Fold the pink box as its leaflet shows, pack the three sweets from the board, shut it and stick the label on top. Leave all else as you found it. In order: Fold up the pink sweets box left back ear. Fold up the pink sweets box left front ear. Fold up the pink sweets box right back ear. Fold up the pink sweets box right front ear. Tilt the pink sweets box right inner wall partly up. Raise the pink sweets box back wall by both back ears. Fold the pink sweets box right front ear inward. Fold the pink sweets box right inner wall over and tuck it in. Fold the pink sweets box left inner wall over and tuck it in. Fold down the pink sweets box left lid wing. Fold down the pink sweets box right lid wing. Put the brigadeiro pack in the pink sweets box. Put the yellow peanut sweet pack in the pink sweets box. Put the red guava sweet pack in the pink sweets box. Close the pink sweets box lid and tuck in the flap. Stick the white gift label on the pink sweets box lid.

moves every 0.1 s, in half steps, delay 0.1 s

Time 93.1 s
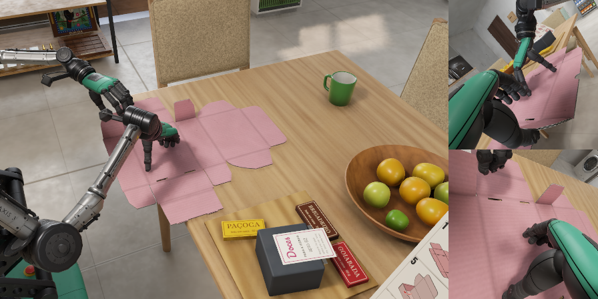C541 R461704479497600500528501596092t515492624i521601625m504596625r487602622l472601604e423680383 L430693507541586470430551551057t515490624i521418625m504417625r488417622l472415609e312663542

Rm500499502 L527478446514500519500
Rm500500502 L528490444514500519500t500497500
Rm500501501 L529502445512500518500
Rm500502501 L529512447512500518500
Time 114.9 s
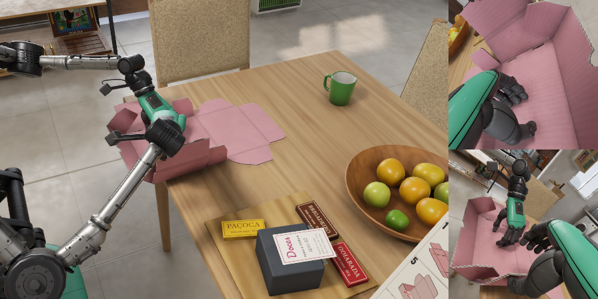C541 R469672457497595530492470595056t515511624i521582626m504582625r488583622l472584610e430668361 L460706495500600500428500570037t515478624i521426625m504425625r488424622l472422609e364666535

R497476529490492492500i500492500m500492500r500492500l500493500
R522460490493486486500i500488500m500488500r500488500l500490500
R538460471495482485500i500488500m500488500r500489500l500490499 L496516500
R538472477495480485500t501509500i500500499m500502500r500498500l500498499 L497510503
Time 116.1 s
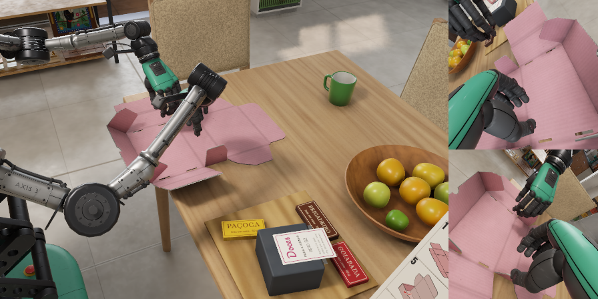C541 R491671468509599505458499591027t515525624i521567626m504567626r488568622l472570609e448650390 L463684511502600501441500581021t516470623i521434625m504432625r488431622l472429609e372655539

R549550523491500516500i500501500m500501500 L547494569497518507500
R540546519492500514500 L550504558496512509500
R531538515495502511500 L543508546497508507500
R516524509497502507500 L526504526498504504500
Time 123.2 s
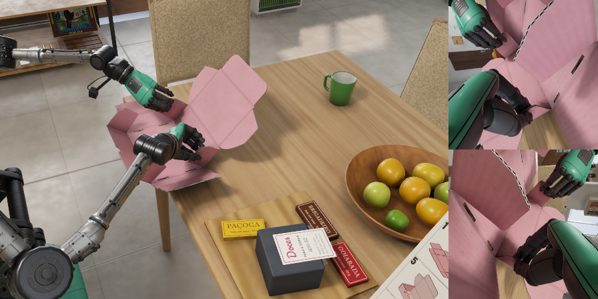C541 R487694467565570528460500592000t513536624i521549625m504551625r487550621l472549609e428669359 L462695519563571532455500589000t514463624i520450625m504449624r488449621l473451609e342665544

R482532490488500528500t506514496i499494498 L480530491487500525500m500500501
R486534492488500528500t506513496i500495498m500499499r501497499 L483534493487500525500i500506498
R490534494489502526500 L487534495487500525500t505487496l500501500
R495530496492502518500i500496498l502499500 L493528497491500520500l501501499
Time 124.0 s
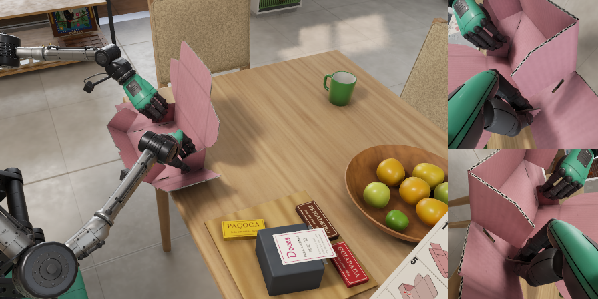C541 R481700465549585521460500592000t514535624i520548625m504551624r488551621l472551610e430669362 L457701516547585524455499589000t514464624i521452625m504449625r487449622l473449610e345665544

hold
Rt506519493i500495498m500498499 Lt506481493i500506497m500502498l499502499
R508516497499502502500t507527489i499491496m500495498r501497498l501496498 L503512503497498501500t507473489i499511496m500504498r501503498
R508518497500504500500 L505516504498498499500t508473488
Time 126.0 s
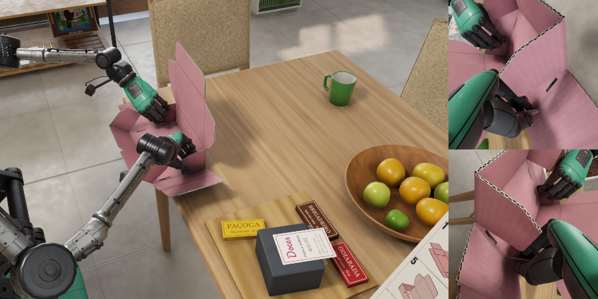C541 R482701465552583521461501592000t515537624i521549625m504551625r488552622l472551609e429669361 L458703517549584525456499590004t514466624i520448626m504446624r487445621l473446609e345665543

Rt507516494 L482430490496498509500t502506500i501490500m500492501r500492500l500487500
R503510499 L480428485496490509500t501510501i501487500m500488501r500491500l501483499
Rt506516495 L481428479494478510500t500515501i501484500m500487500r500488500l500483499
L482430475492468510500t499510500m500488500r500490500l500488500
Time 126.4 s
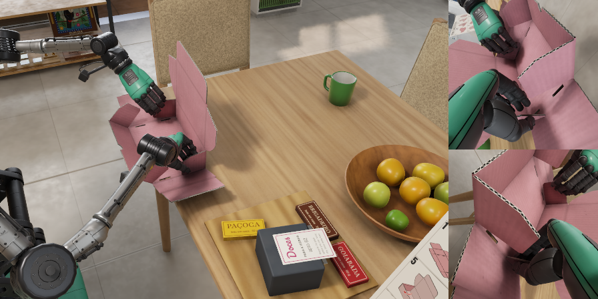C541 R482701464552583521462500592000t516536624i521549625m504550625r488551621l472549609e429669360 L454691515544587523454500589020t516473624i520437625m504437625r487437621l473433609e345662546

L490446478487466510500t500504500m500492500r500490500l499495500
L495466485480470511500r500494500
L501480492474474511500i500499500l500501500
L504484495470476509500
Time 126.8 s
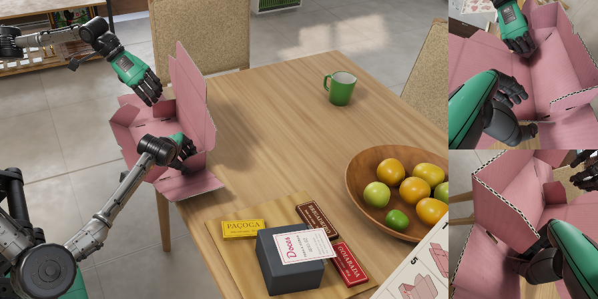C541 R482701464551583521462500592000t516536625i521549625m504550625r488551621l472549609e429669361 L451679511531592522434505575041t515482625i521425626m504425625r487424621l473422609e347661546

L504488495466478508500
L504488495466478508500
L507490494466478508500
L507488494466478508500
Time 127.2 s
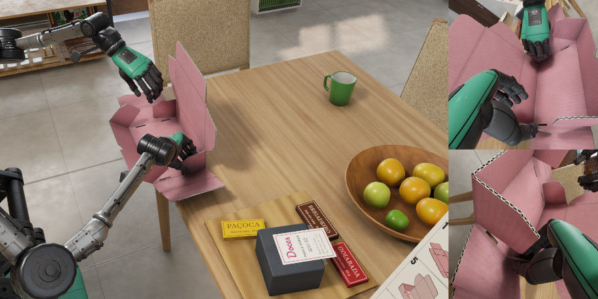C541 R482701464551583521462500592000t516536625i521549625m504550625r488551621l472549609e429669361 L451677509524597505422516560042t515481625i521425626m504425625r487424621l473422609e348662545

L506490496466478508500
L504492495468478508500
Rt505516495i499496499l500499500 L507492494468478508500
L507494494466478509500
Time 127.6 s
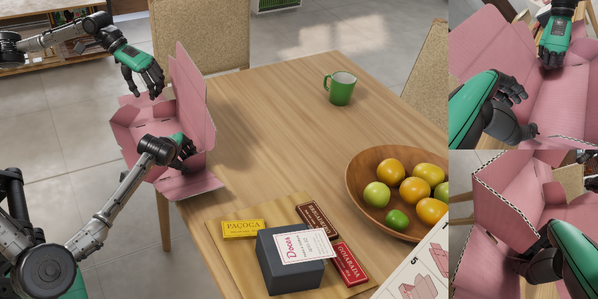C541 R482701464551583521462500592000t516536625i521549625m504550625r488551621l472549609e429669361 L452675507519597486413524543042t515481625i521425626m504425625r487424621l473422609e347665543

L507494494466478508500
L507496494466478508500
L507496494466478508500
Rt504514495i500493498m500496498r500499499 L506496496466478508500
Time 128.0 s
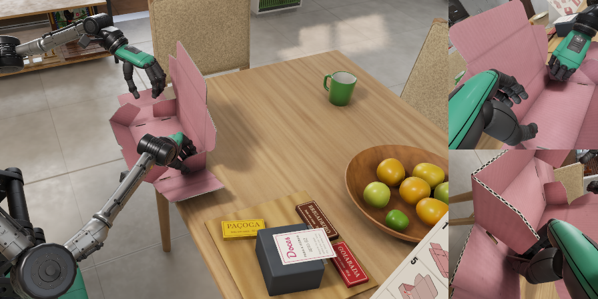C541 R482701464551583521462500592000t516538625i521551626m504551625r488551621l473548609e429669361 L453673505518592466406527522042t515481625i521425626m504425625r487424621l473422609e346668541

L504496495468476508500
L504498495468478508500
L504498495466478508500
Ri499496498r500501500l499500500 L505500498466478508500
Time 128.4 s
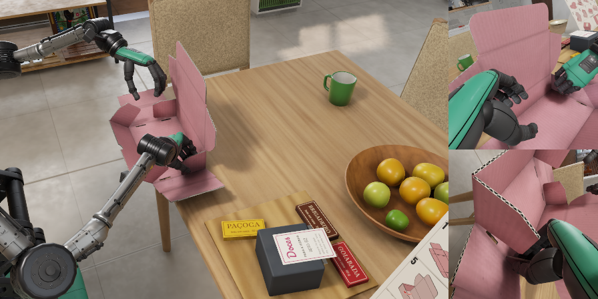C541 R482701464551583521462500592000t516537625i522550625m504550624r488551621l473548609e429669361 L454672504520583448403524501042t515481625i521425626m504425625r487424621l473422609e344671538

L505500498466478508500
L503502497468478508500
L503502497468478508500
L503502499466478508500
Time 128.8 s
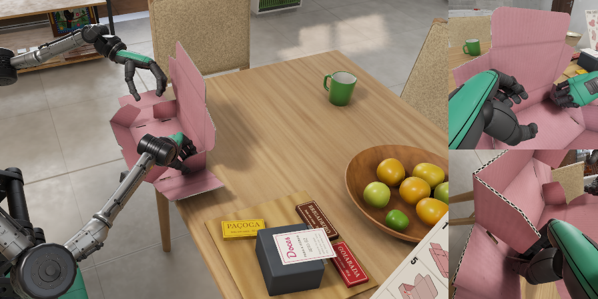C541 R482701464551583521462500592000t516537625i521549625m504550624r488552621l472549609e429669361 L455672502526570434403517480042t515481625i521425626m504425625r487424621l473422609e341675535

L501502498466478508500
L500502500466478508500
L499504502465482505500
L502508505465486501500
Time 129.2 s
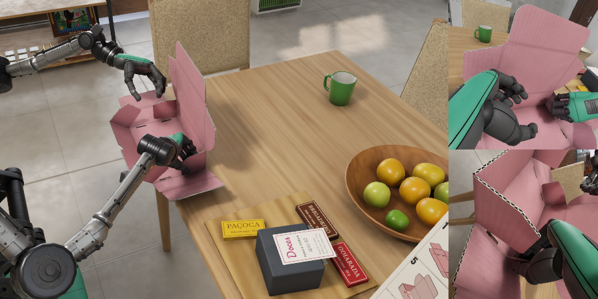C541 R482701464551583521462500592000t516537625i521549625m504550624r488552621l472549609e429669361 L456671502532557424407506465042t515481625i521425626m504425625r487424621l473422609e338678531

L505516513464492493500
Rt504516494m500497499l500499500 L508522523464498487500
L510528532464500483500
L510526532466498483500
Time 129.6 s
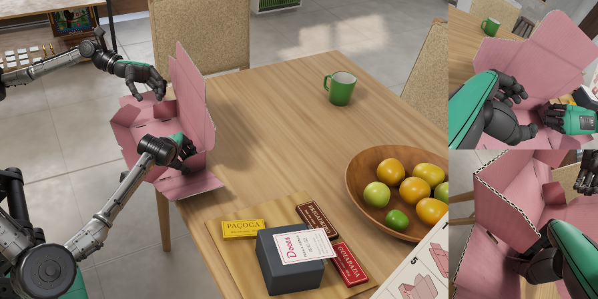C541 R482701464551583521462500592000t516537625i521549625m504550625r488552621l472549609e429669361 L457674505539532414409500459042t515481625i521425626m504425625r487424621l473422609e335683524

L508518523476498490500
hold
hold
hold
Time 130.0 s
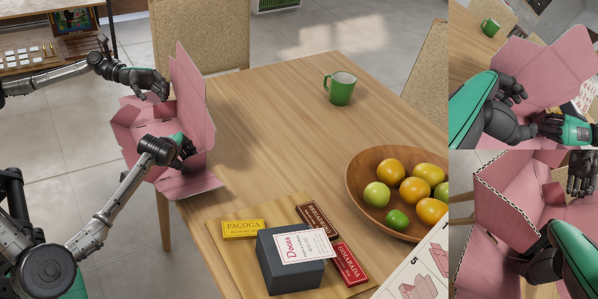C541 R482701464551583521462500592000t515537625i521549625m504550625r488552621l472549609e429669361 L458676508542517411409500458042t515481625i521425626m504425625r487424621l473422609e335685520

hold
hold
L503502499
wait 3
L517516496500506500500
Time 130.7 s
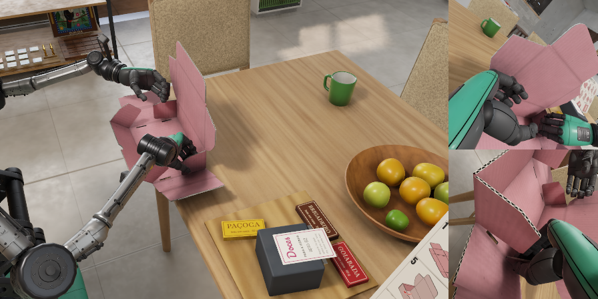C541 R482701464551583521462500592000t515537625i521549625m504550625r488552621l472549609e429669361 L458676508542517411409500458042t515481625i521425626m504425625r487424621l473422609e336685520

L529530493500512500500
L526538494
L512534498
L501522498
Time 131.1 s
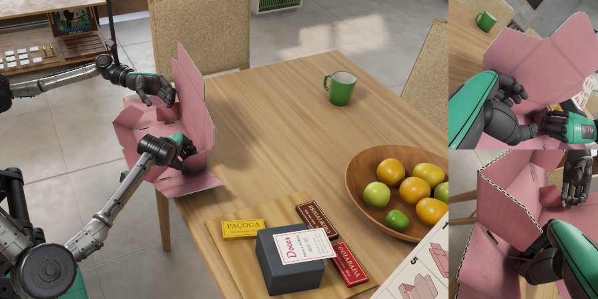C541 R482701464551583521462500592000t515537624i521549625m504550625r488552621l472549609e429669361 L462682507537517409407500463042t515481625i521425626m504425625r487424621l473422609e341685519

L498512499l498499500
Ll496499500
Ll495499501
Rt502512496i500497499m500498499 Ll494499501
Rt501504499i500499500m500499500l500499500 Ll493499501
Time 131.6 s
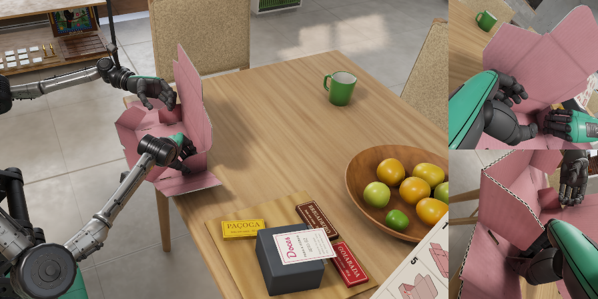C541 R482701464552583521462500592000t515536624i521550625m504550625r488552621l472549609e429669361 L462683507537518409407501462042t515482625i521425626m504425625r487424621l476422609e341686519

R503504499t500499500i500501500m500501500l500501500 Ll493500500
R503502499t500499500i500501501m500502500r500502500l500502500
Rt500499500i500502501m500502500r500503500l501501499
Rt501498500i500503501m500503500r500504500l501501500
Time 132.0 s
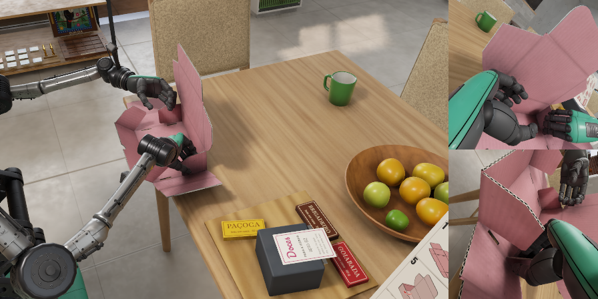C541 R482702464551583521462500592002t515535625i521552626m504552625r488554621l473551609e429669361 L462683507537518409407502462042t515482625i521425626m504425625r487424621l475422609e341686519

R500494500t501495500i500507500m500507500r500506500l499509501 Ll493499500
R500470496498502504500t500490499i499514500m500512500r500509500l499518501
R497444492497504507500i500514500m500512500r500510501l500515500
R491424490t499495500i500510500r500508501l501507499 Ll493499500
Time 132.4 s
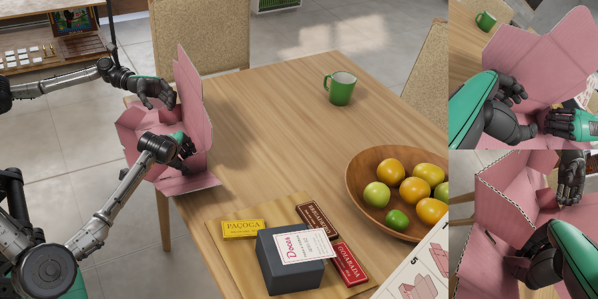C541 R482696463549585519463500593022t515526624i521564626m504563625r488563621l472566610e430668360 L462683507537518409407502462042t515482625i521425626m504425625r487424621l475422609e341686519

R480420491499502502500t500500501i500503499l500504499 Ll493499500
R457426489503502493500t500501500
R436440482506502485500m500501501 Ll492498500
R417466465509500478500
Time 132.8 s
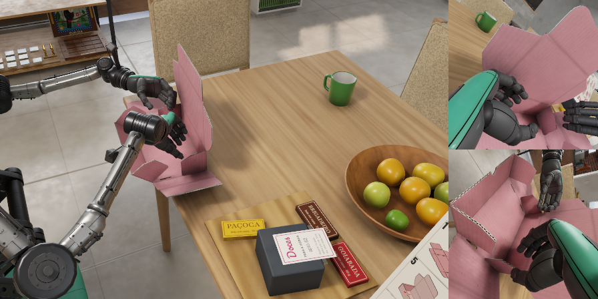C541 R475683461552583519465500593026t515526624i521567625m504567625r488567622l472570609e431665357 L462683507537518409407502462042t515482625i521425626m504425625r487424621l475422609e341685519

R415488456511500474500
R440500468505498483500
R475500487
R499502502500500500500 Ll492500501
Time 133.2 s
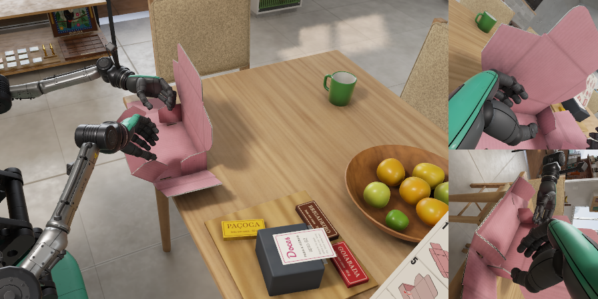C541 R462679454563574524464500593026t515526624i521567625m504568626r488567622l472570609e422661342 L462682507537518409407502462042t515482625i521425626m504425625r487424621l473421609e341685519

hold
hold
hold
Ll492501500
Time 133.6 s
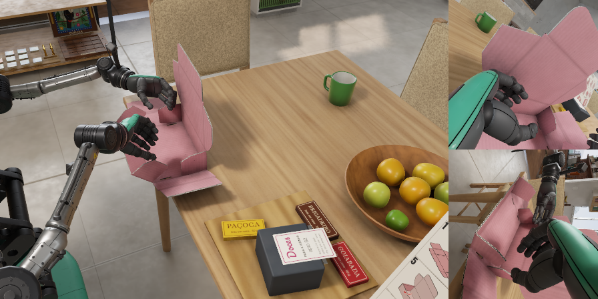C541 R462679454563574524464500593026t515526624i521567625m504568626r488567622l472570609e422660342 L462682507537518409407502462042t515482625i521425626m504425625r487424621l473421610e341685519

hold
R504502502 Ll493501500
Ll491501500
Ll492500500
Ll493500500
